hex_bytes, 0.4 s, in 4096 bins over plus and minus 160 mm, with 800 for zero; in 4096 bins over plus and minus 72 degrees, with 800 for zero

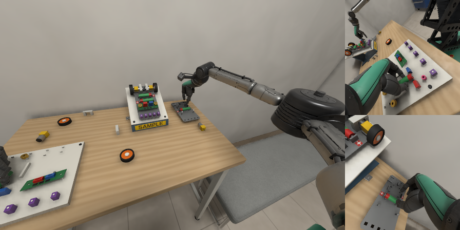R 97 328 617, 2 100 2, -36 -2 93, 13, tips 16 27 124, 15 66 126, 7 43 74, -10 40 66, -21 39 60. L -465 380 169, 0 100 0, -96 0 -27, 4, tips 15 -34 124, 16 -61 125, 6 -44 66, -9 -41 58, -21 -40 53. Base. Head -20 26. Camera 1265, 4 58 81, 100 -6 0

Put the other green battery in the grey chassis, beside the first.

800800800800800800DED8008008008008008008008008008008008008008008007FE7F958C800800800FFF8008008008008008008017F27D87F47F67F77F97F47E8800800800800800
